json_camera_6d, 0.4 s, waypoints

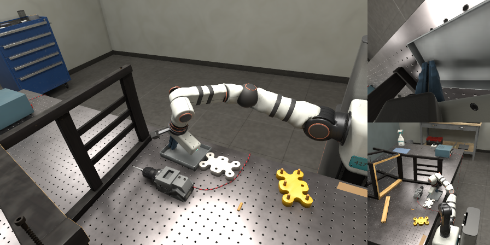R -44 88 952, -20 61 77, 68 65 -34, 3. Camera 627, -10 -82 -56
{"arm": {"position": [-0.044, 0.088, 0.952], "rotation": [0.702, -0.459, 0.544, 0.684, 0.646, -0.338], "gripper": 0.003}}

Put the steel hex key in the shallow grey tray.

{"arm": {"position": [-0.069, 0.082, 0.966], "rotation": [0.702, -0.458, 0.545, 0.684, 0.646, -0.339], "gripper": 0.000}}
